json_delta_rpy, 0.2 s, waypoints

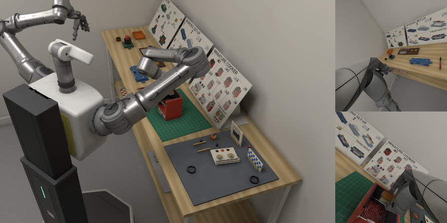R 585 -137 166, 16 -10 -98, 84 -50 18, 11, tips 15 31 134, 17 68 135, 7 49 68, -11 47 60. L 465 381 378, 0 0 -100, -95 -32 0, 104, tips 9 10 133, 25 -112 135, 6 -113 135, -11 -113 131. Base. Camera -575 -926 1148, 64 44 -63, 59 -81 3

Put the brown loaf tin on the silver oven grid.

{"right": {"position": {"x": 0.2, "y": 0.4, "z": -6.4}, "grip": 0.00, "thumb": {"thumb_x": 1.9, "thumb_y": 10.5, "thumb_z": -2.8}, "index": {"index_x": 1.2, "index_y": -9.7, "index_z": -2.8}, "middle": {"middle_x": 0.0, "middle_y": 0.0, "middle_z": -0.1}, "ring": {"ring_x": 0.0, "ring_y": 0.1, "ring_z": 0.0}}, "left": {"position": {"x": 0.0, "y": 0.1, "z": 0.0}}}
